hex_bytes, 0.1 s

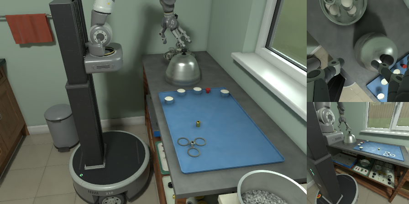R 111 478 1493, 10 98 14, 82 -1 -57, 73, tips 0 -49 176, 30 125 157, 0 47 178, -30 119 162. Base. Camera 1508, -1 54 84, 100 2 0

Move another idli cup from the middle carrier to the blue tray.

91D79D83B80B8047AB83E8008008008008008008008008008007EE80F800800800
